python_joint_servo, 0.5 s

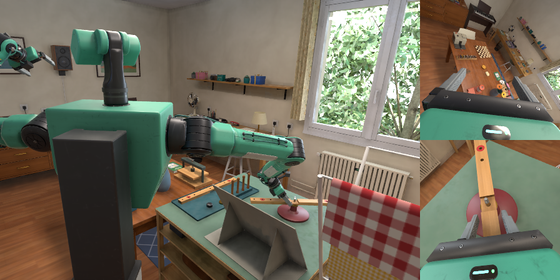R joints 61 66 -99 73 -136 66 121, 529 -716 82, 2 -65 -76, -100 -2 -1, 53. L joints 17 86 39 117 -96 84 52, 467 514 746, 90 0 -44, 19 -89 41, 110. Torso joints 798. Base. Camera -722 -315 786, 96 3 -29, 4 -100 3
right.servo_j([1.070, 1.145, -1.736, 1.271, -2.375, 1.160, 2.118])
right.gripper.move(0.053)
left.servo_j([0.302, 1.500, 0.674, 2.042, -1.677, 1.460, 0.900])
left.gripper.move(0.110)
torso.move(0.798)
base.move(0.000, 0.000, 0.000)

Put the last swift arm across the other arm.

right.servo_j([1.128, 1.176, -1.758, 1.378, -2.380, 1.225, 2.135])
left.servo_j([0.303, 1.491, 0.676, 2.047, -1.682, 1.465, 0.899])
torso.move(0.800)
